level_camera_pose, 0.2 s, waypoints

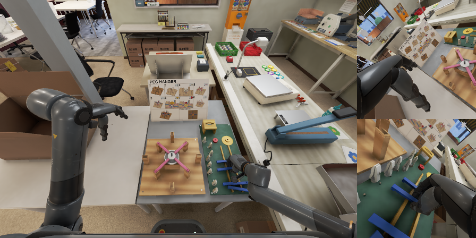R 290 734 287, 0 100 0, -12 0 99, 11, tips 17 33 124, 25 61 124, 6 61 124, -13 40 67. L -254 417 330, -1 100 -1, -33 -1 -94, 96, tips 17 13 122, 29 -106 123, 6 -107 125, -18 -107 121. Base. Head 0 49. Camera 759, 0 75 66, 100 0 0
R573683322500600500488500599011t500500500i500500500m500500500r500500500 L436604333499600499467499406096t500500500i500500500m500500500r500500500 B500500500 E500500

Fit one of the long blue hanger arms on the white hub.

R573683322501600501488499599000t500505500i500496500m500495500r500500499 L437604333499600499467499406096 E500497
